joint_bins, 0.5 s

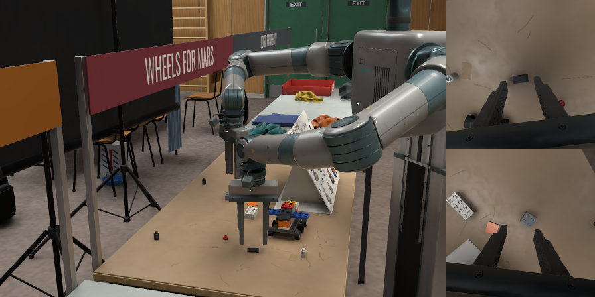R joints 82 61 -103 127 -105 77 -119, 456 -309 101, 0 0 -100, 13 -99 0, 52. L joints 74 25 -99 102 73 -78 -34, 544 73 34, -1 1 -100, 91 -41 -1, 52. Torso joints 732. Base. Camera 1033 1216 623, -32 -91 -26, -94 34 -1

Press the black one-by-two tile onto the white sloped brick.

128 128 128 128 128 128 128 103 125 128 127 126 124 132 125 23 128 128 128 128
